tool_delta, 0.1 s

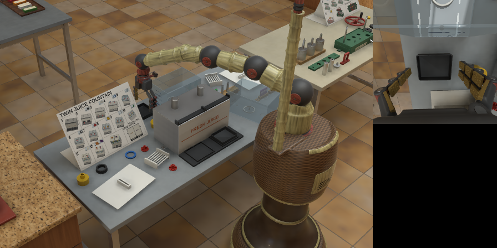R -219 1564 2224, -1 100 0, 69 0 -72, 128. Base. Camera 1616, 1 61 79, 100 -1 0

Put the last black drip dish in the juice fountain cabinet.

R500499509501501501500 B500500500
